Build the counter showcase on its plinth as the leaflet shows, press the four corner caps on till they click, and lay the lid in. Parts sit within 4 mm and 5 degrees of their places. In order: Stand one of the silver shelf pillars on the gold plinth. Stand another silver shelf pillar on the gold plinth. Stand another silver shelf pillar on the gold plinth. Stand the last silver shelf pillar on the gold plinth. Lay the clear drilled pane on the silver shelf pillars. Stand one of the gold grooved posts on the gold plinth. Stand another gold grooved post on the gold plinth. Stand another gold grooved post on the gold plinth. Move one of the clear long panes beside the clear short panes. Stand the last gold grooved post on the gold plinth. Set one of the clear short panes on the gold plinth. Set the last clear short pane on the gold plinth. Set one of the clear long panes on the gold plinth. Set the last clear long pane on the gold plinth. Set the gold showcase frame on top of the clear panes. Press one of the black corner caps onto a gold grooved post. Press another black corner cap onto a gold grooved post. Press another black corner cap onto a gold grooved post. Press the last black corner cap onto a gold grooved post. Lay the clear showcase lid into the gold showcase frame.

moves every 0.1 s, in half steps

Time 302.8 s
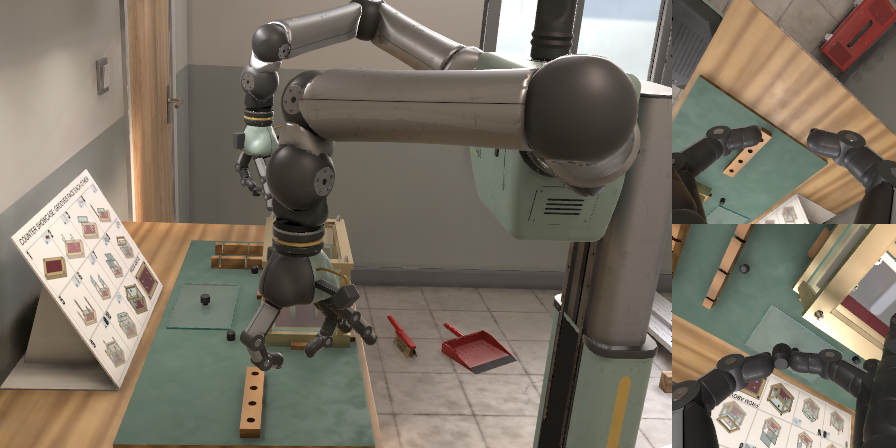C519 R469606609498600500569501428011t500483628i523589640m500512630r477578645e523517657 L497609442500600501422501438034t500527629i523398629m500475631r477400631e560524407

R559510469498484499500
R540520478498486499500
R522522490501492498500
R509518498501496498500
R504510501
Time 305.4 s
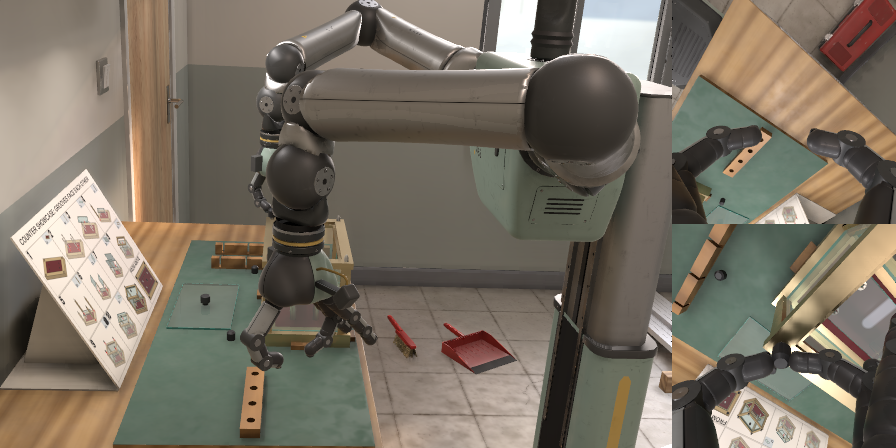C519 R476616605499600502575502434011t500483629i523589640m500511630r477578645e522520657 L497609442500600500422500438034t500527629i523398629m500475631r477400631e560524407

R502508501
R504508501
R504506501
R504506501
R502506501
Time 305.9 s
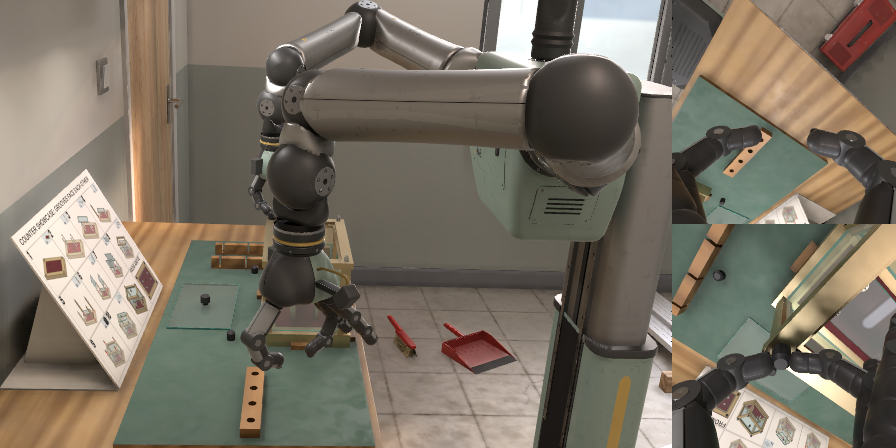C519 R476617605498600502575502434011t500483629i523589640m500511630r477578645e521521658 L497609442500600500422500438034t500527629i523398629m500475631r477400631e560524407

hold
hold
R502500501
hold
R502500501
hold
R502498501
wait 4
Rt500502499m500496498
Rt500499500m500499500
Rm500501500
Rt500499500
Rt500499500m500501500
Rt500498500m500502500
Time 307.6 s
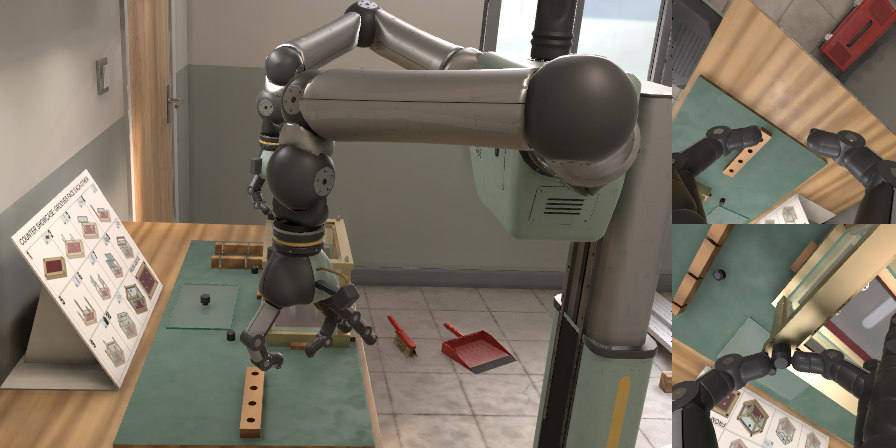C519 R476617605499600502575502434014t500481629i523589640m500513631r477578645e521521657 L497609442500600500422500438034t500527629i523398629m500475631r477400631e560524407

Rt500494500i500502499m500506499r500503499
Rt500492500i500507495m500509500r500514492
Rt500495500i500509493m500507500r500514492
Rt500499500i500507495r500513492
Rr500512491
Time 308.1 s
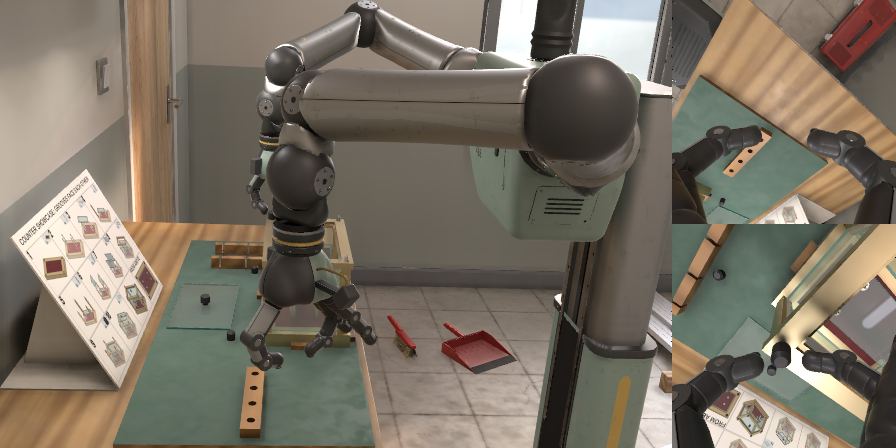C519 R476617605499600502575502434028t500476629i523595636m500521630r477593637e521521657 L497609442500600500422500438034t500527629i523398629m500475631r477400631e560524407

Rt500501500i500504497r500510492
Ri500504496r500508493
Ri500504496
Ri500504496
Ri500504497
hold
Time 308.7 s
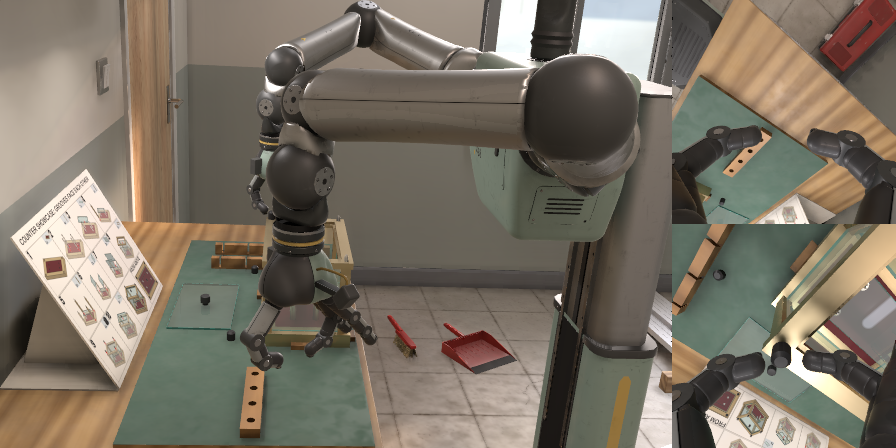C519 R476617605499600502575502434028t500476629i523597634m500522630r477602629e521521657 L497609442500600500422500438034t500527629i523398629m500475631r477400631e560524407

R504486501
R504464501499498502500i500504496
R507450506499490502500
R515450513500478500500
R527466522499468498500
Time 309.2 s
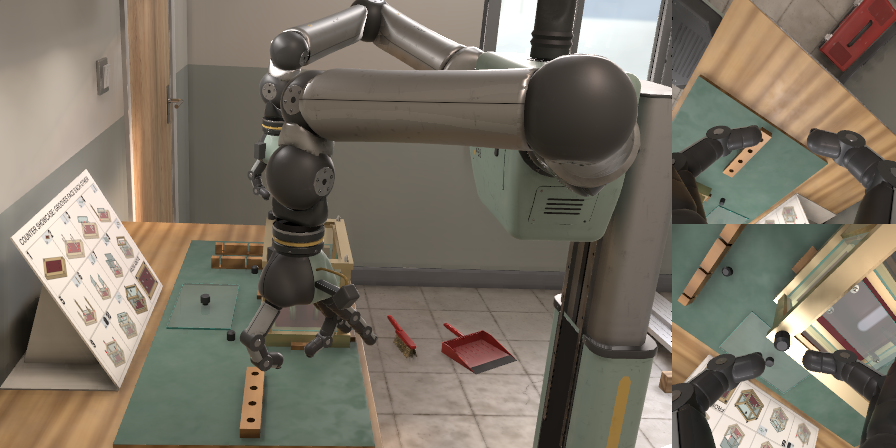C519 R477608606498600501580503441028t500476629i523599632m500522630r477602629e525517660 L497609442500600500422501438034t500527629i523398629m500475631r477400631e560524407

R535486529498466499500i500502498
R541498533500466500500
R545500532500464500500
R545500532500464500500e536502527
R545500532501464498500i500503498e537506530
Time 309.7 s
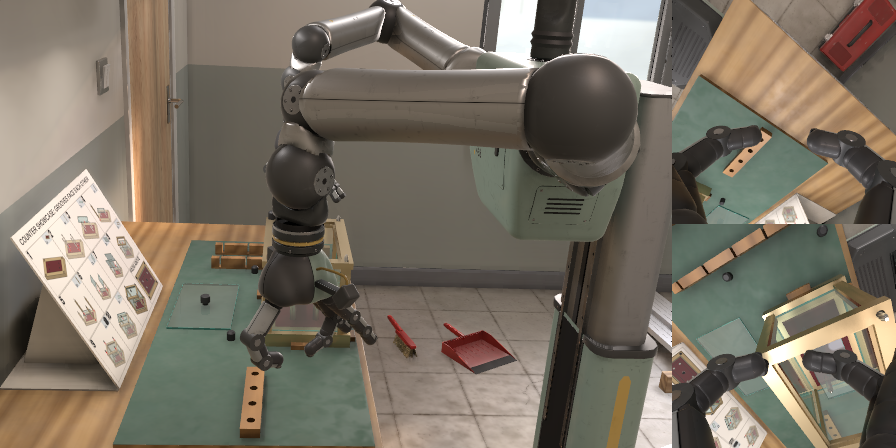C519 R487607615498600500596502471028t500476629i523598633m500522630r477602629e535518669 L497609442500600500422501438034t500527629i523398629m500475631r477400631e560524407

R545498532501464498500e535514529
R543498531500466500500i500504496e537518530
R542498533500466500500i500503497e540518528
R544500534500466500500e540522526
R545500532500466500500e543514523
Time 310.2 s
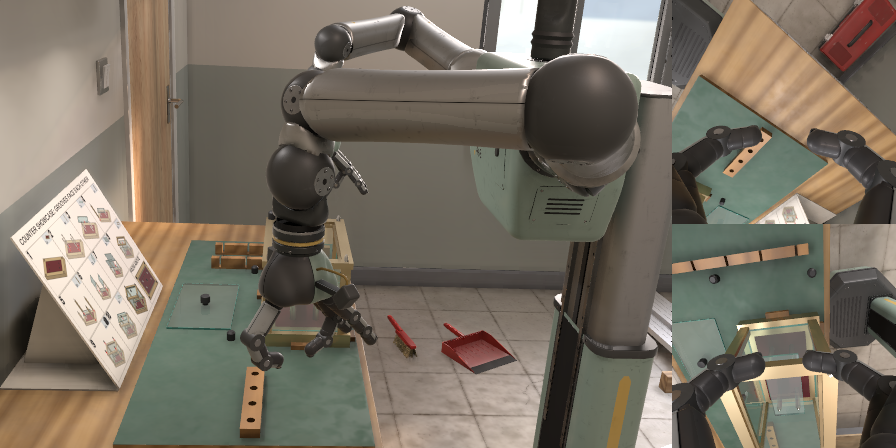C519 R499607624498600500600502504028t500476629i523602630m500522630r477602629e547524678 L497609442500600500422501438034t500527629i523398629m500475631r477400631e560524407

R545498532500464500500e546506520
R543506531501464498500e542508519
R540520528501464498500e539512517
R533546522500468500500e525532514
R521574514502474501500e505550512
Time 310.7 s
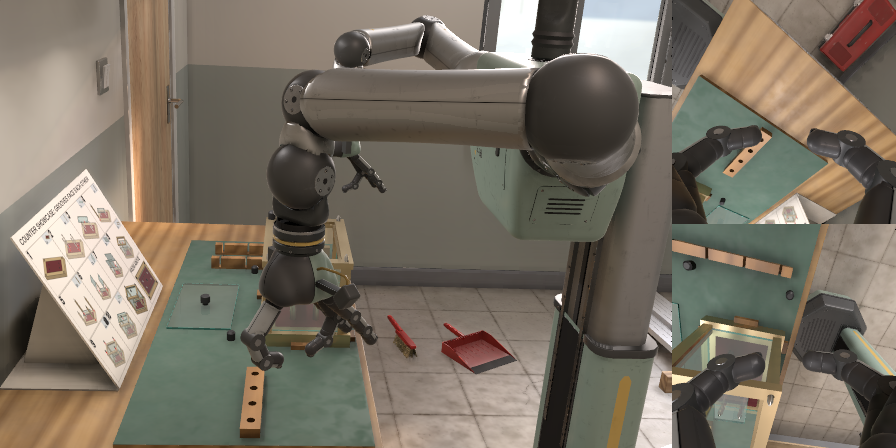C519 R509612631498600499593502537028t500476629i523602629m500522630r477602629e559529684 L497609442500600500422500438034t500527629i523398629m500475631r477400631e560524407

R512594508502480501500e491556508
R503598503500484500500e483546501
R502596501500488500500e480536498
R502584501499490502500e481532494
R504572499499490502500e486530498
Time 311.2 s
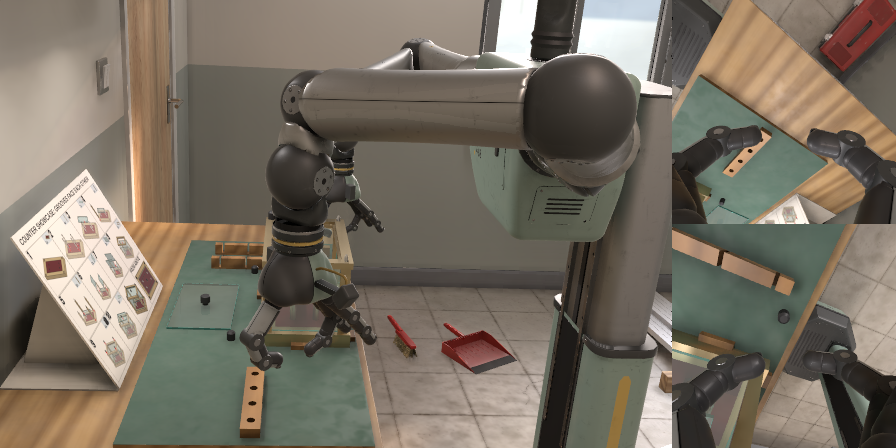C519 R510638633499600499586501551028t500476629i523602629m500522630r477602629e556541685 L497609442500600500422500438034t500527629i523398629m500475631r477400631e560524407

R502556499499492502500e485522496
R502542501499494502500e488516497
R502530501e490514497
R502518501500498500500e492508498
hold
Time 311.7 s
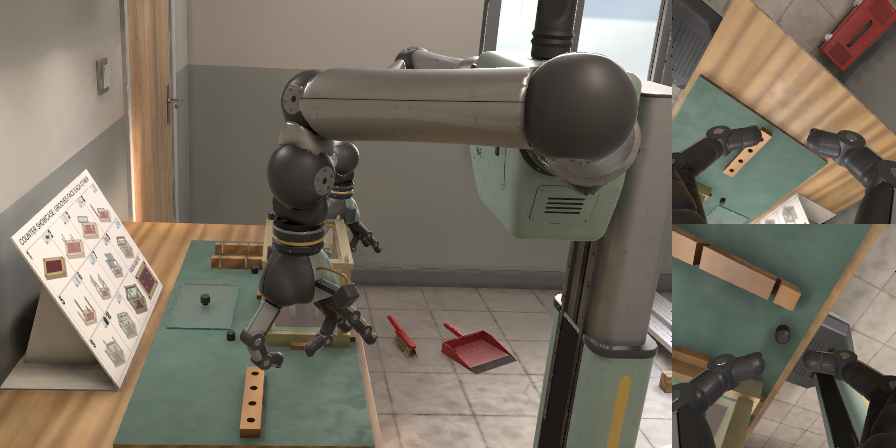C519 R511649633499600499583501555028t500476629i523602629m500522630r477602629e553546684 L497609442500600500422500438034t500527629i523398629m500475631r477400631e560524407

hold
hold
R502500499
R502514499
R502528501e490516497 Le498498501
R502536501
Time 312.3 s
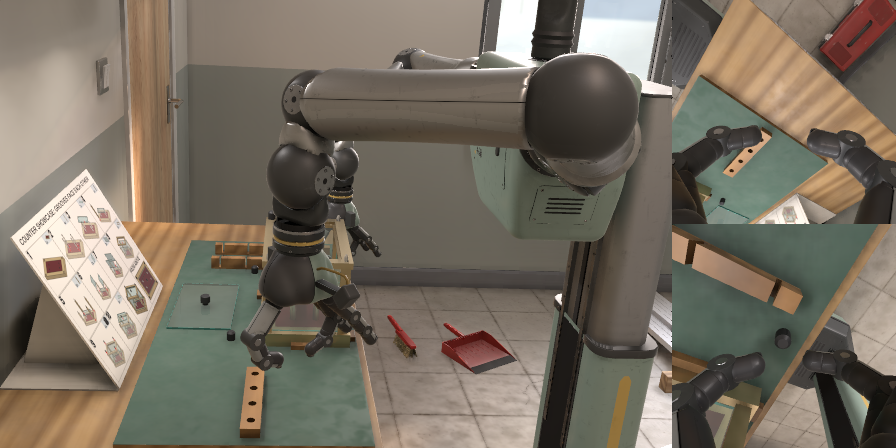C519 R510652632499600499583501555028t500476629i523602629m500522630r477602629e552547684 L497609442500600500422500438034t500527629i523398629m500475631r477400631e560524407

R502536499
R500528500
R502520501e498514499
hold
hold
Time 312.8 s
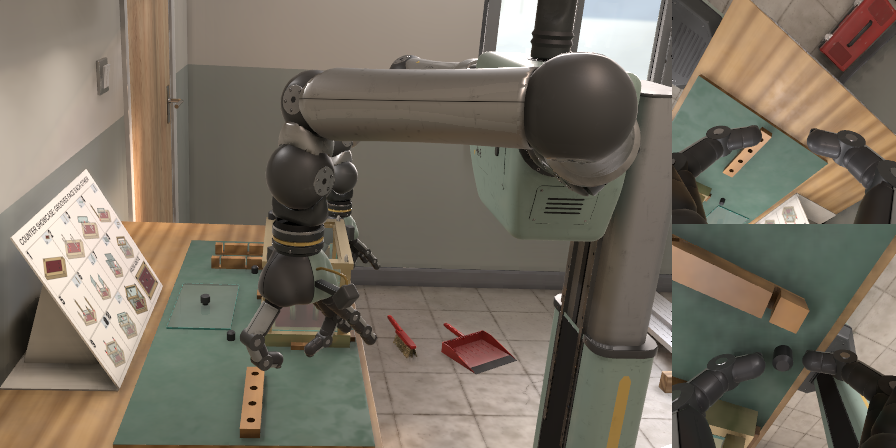C519 R510659632499600499583501555028t500476629i523602629m500522630r477602629e551551683 L497609442500600500422500438034t500527629i523398629m500475631r477400631e560524407

R502498501
Rt500502500m500498500
Rt500505500m500495500
hold
Rt500504500m500495500
Rt500503500m500495500
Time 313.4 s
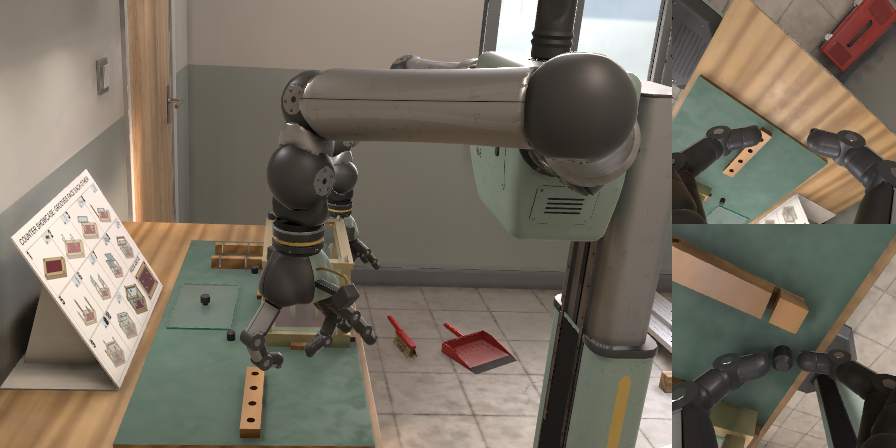C519 R510659632499600499583501555019t500480629i523602629m500517630r477602629e551551683 L497609442500600500422500438034t500527629i523398629m500475631r477400631e560524407

Rt500503500m500495500
Rt500503500m500495500
Rt500504499m500495500
Rt500500499m500498499
Rt500502498i500497503m500495497r500498502
Rt500504497i500494505m500492495r500495504
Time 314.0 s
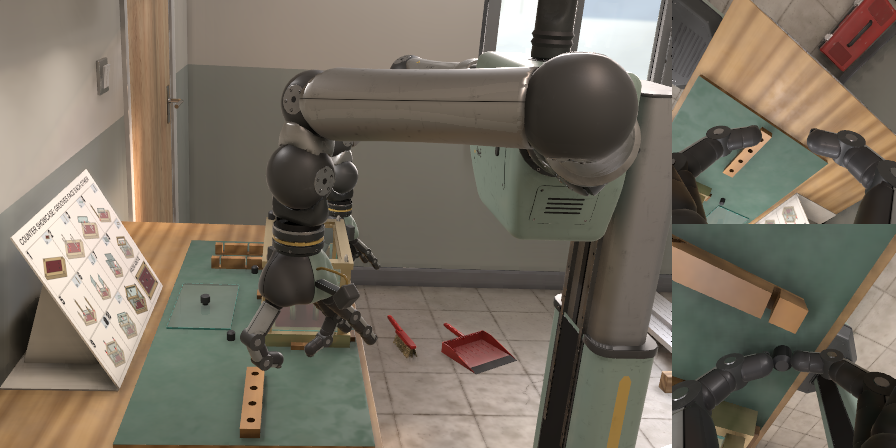C519 R510659632499600499583501555013t500482629i523602629m500513631r477602629e551551683 L497609442500600500422500438034t500527629i523398629m500475631r477400631e560524407

Rt500505497m500492495r500494505
Rt500506497i500494505m500491496r500494505
Ri500494505r500494505
Ri500493505r500493505
Ri500493505r500493504
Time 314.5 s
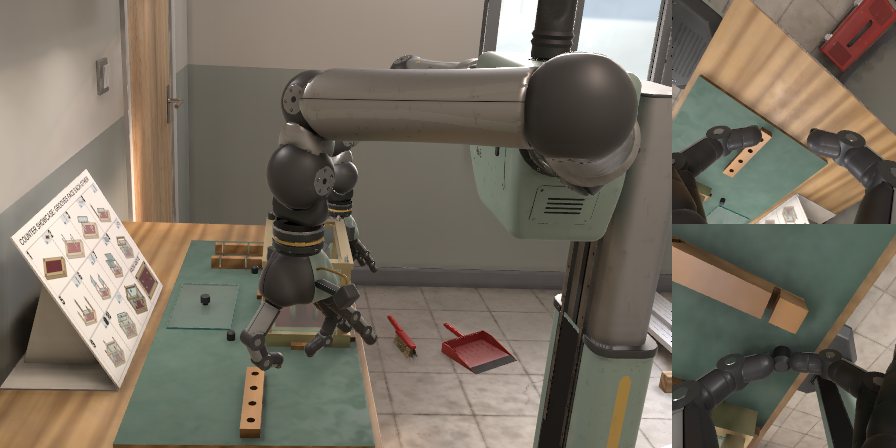C519 R510659632499600499583501555011t500483629i523593637m500511630r477593637e551551683 L497609442500600500422500438034t500527629i523398629m500475631r477400631e560524407

Rr500493504
R502496499i500495503r500493504
R502474499r500493504
R500448500
R502426499i500497502r500494503
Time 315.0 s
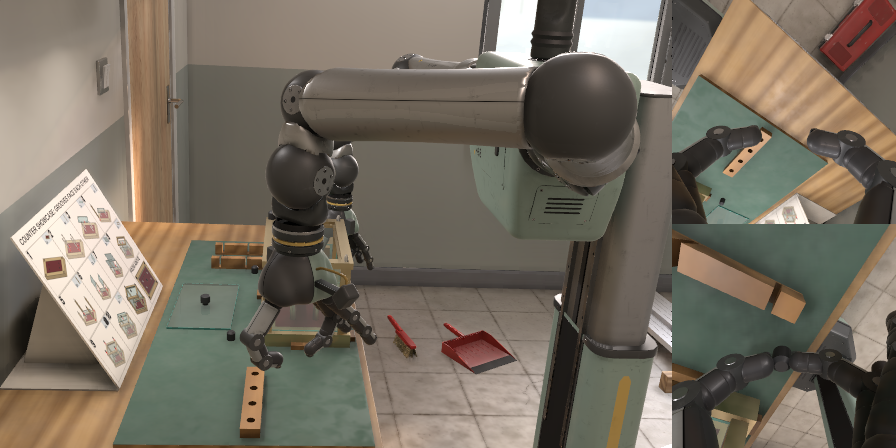C519 R510654632499600499583501555011t500483629i523586642m500511630r477583642e553550684 L497609442500600500422500438034t500527629i523398629m500475631r477400631e560524407

R502410499500498500500i500497502r500495503
R502400499500496500500
R502402499i500500499
R502424499e504478499
R501446498501498498500i500500499r500499500e497468497
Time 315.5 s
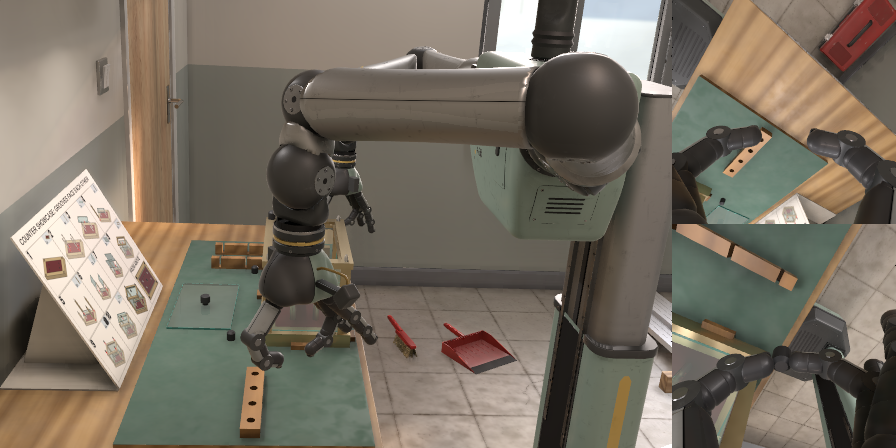C519 R511630632498600499582502557011t500483629i523583643m500511630r477578645e558545686 L497609442500600500422500438034t500527629i523398629m500475631r477400631e560524407

R499454498i500496502e496460499
R501456498500498500500i500494503m500491495e499458496
R503452488500494500500e492456491
R504442464500488500500e474446482
R500442442501484498500e453438474
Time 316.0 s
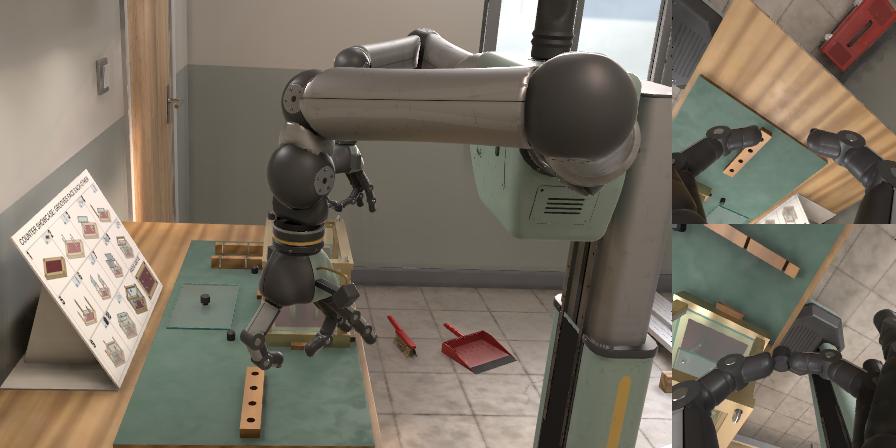C519 R511617628498600499579502561011t500483629i523578645m500511630r477577645e557533684 L497609442500600500422500438034t500527629i523398629m500475631r477400631e560524407

R500464429501480498500e440442464
R500488429500480500500e440452462
R501496438500482500500e447462466
R501498454498488499500e461474470
R503500470498490499500
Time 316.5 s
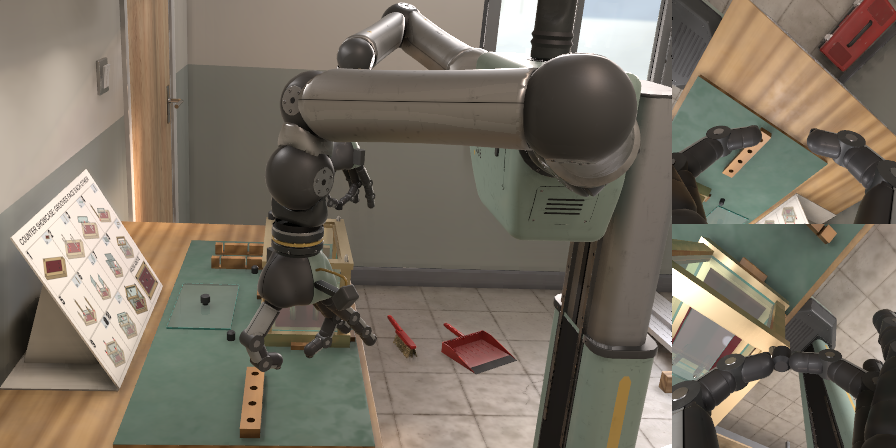C519 R510612611499600500568501573011t500483629i523578645m500511630r477577645e542521675 L497610442500600500422501438034t500527629i523398629m500475631r477400631e560524407

R504498480
hold
hold
hold
R502502501
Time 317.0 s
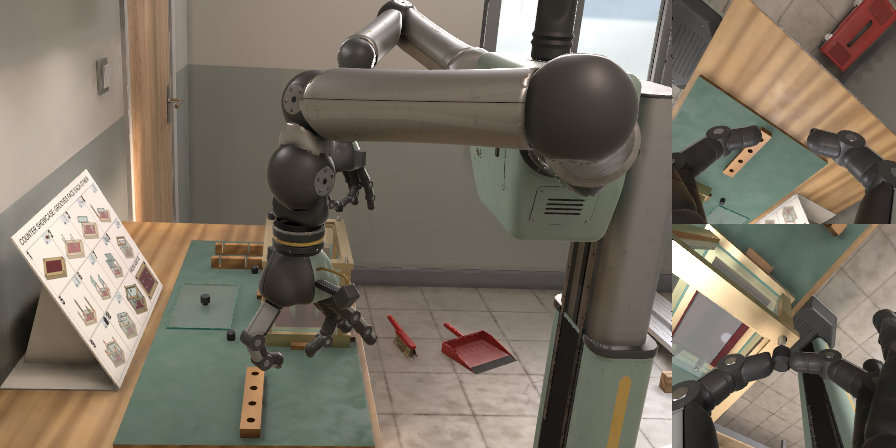C519 R511612608499600499566501575011t500483629i523578645m500511630r477577645e541519673 L497609442500600500422500438034t500527629i523398629m500475631r477400631e560524407

R502504501498500501500
R501506502497500503500
R501508502
R502508501497500503500
R502508501
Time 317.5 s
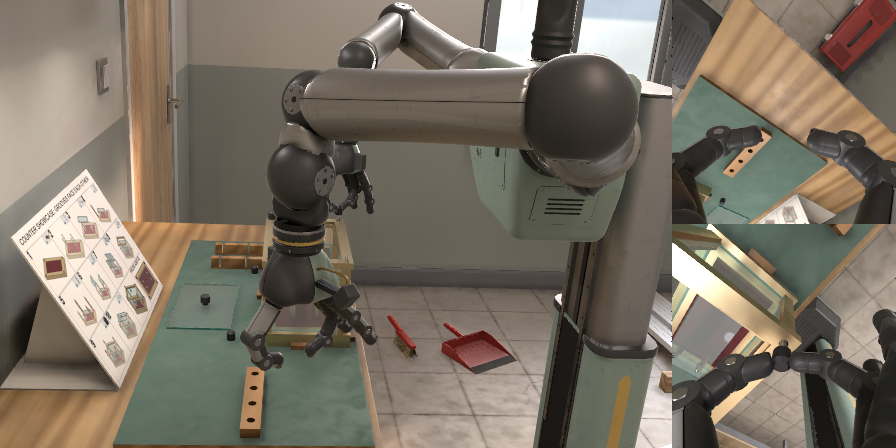C519 R510614608497600497566504575011t500483629i523578645m500511630r477577645e542522675 L497609442500600500422500438034t500527629i523398629m500475631r477400631e560524407

R502508501500500500500
R502506501
R502506501
R502508501
R502508501
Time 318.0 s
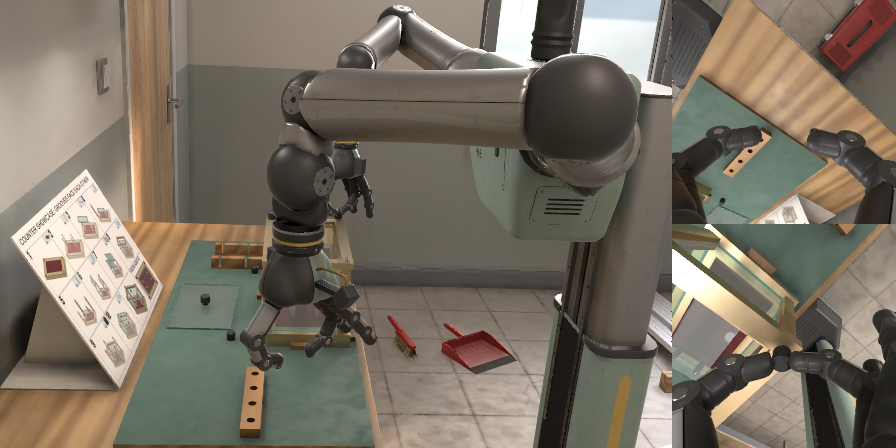C519 R510616609497600497566504575011t500483629i523578645m500511630r477577645e541523675 L497609442500600500422500438034t500527629i523398629m500475631r477400631e560524407

R502508501
R502506501
R502504501
R502506501
hold
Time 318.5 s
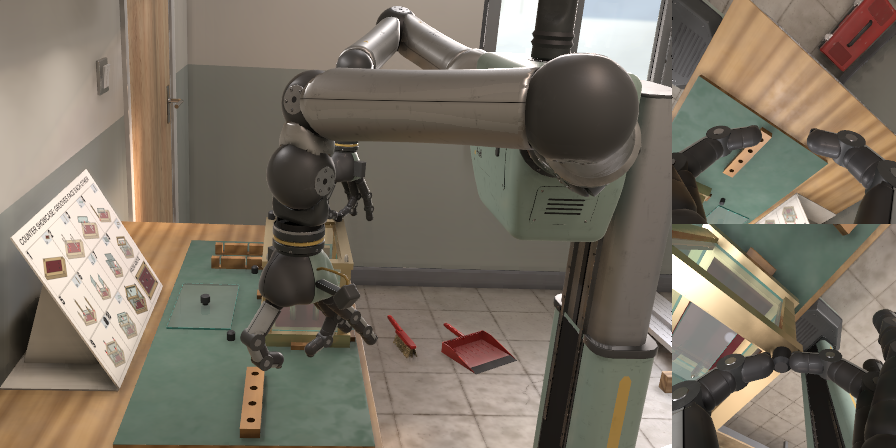C519 R510618609497600497566504575011t500483628i523578645m500512630r477577645e540523674 L497609442500600500422500438034t500527629i523398629m500475631r477400631e560524407

hold
R502500501
hold
R502500501
hold
R502498501
hold
R502500501
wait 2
Rt500503499m500494497
Rt500501500m500499500
Rt500499500m500501500
hold
Rt500498500m500501500
Rm500501500
Rt500495500m500504500
Rt500492500i500512494m500510500r500512494
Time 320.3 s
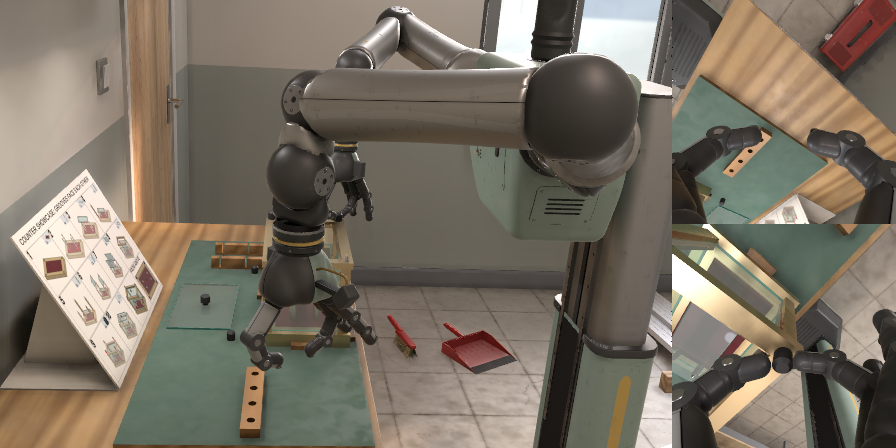C519 R510618608497600497566504575018t500480628i523578645m500515630r477578645e540523674 L497609442500600500422500438034t500527629i523398629m500475631r477400631e560524407

Rt500494500i500514492m500508500r500517491
Rt500498500i500517489m500505500r500518489
Ri500513491r500513491
Ri500511492r500509492
Ri500507494r500506495
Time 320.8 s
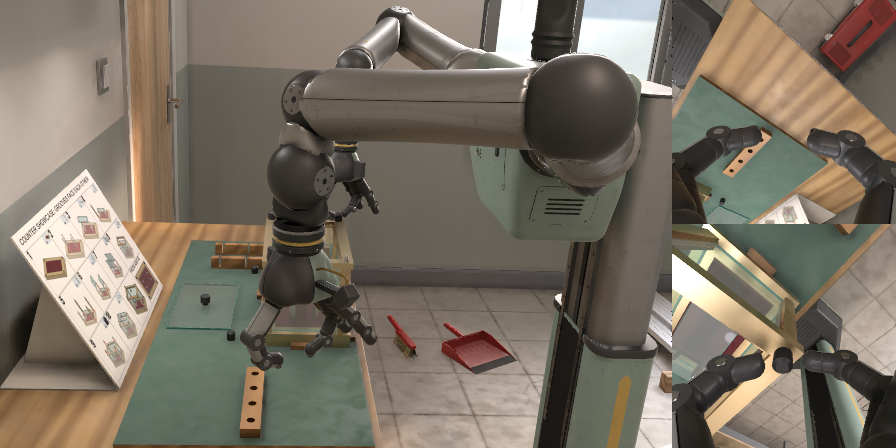C519 R510618608497600497566504575028t500476628i523600632m500522630r477599632e540523674 L497609442500600500422500438034t500527629i523398629m500475631r477400631e560524407

Rt500500501i500504497
Rr500503498
hold
hold
R496478505500502500500
R485460510500508500500
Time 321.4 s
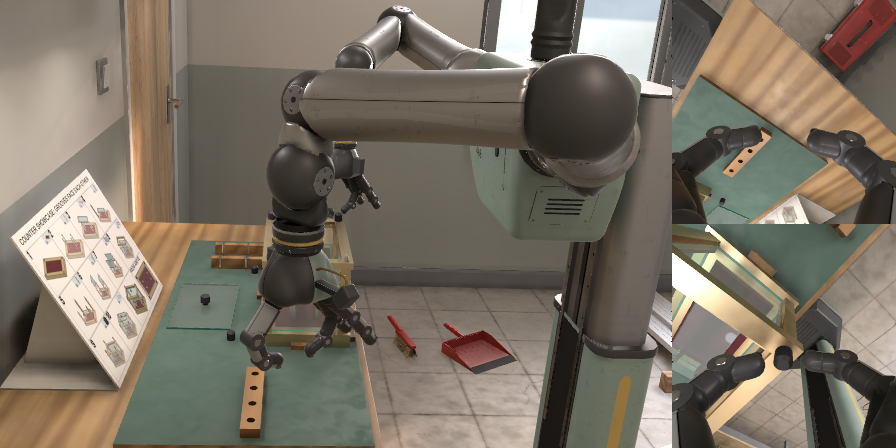C519 R509615609497600497567504574028t500476629i523602629m500522630r477603629e541523675 L497609442500600500422500438034t500527629i523398629m500475631r477400631e560524407

R463468519500520500500
R445486530500530500500
R433496537500536500500t500501500
R431500538500536500500e485494487
R433500537502536499500
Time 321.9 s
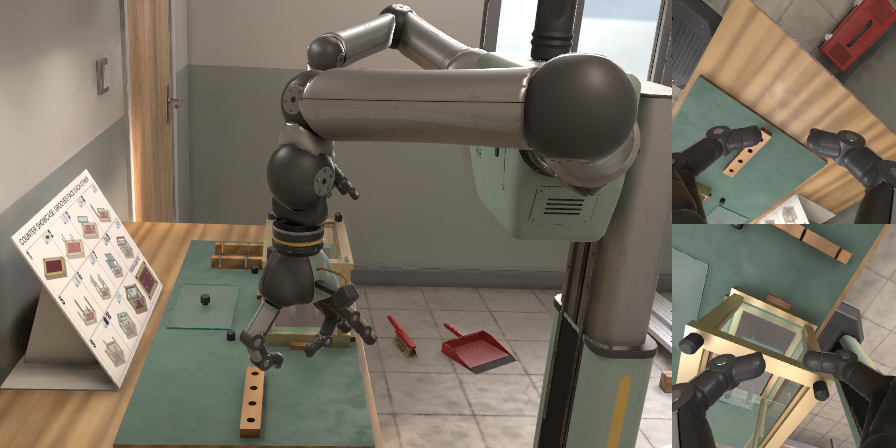C519 R492612618498600498586503551028t500477629i523602629m500522630r477603629e541522674 L497609442500600500422500438034t500527629i523398629m500475631r477400631e560524407

R433498537502536501500
R434498535502536501500
R433498537502536501500
R433500537500536500500
R436506535500534500500
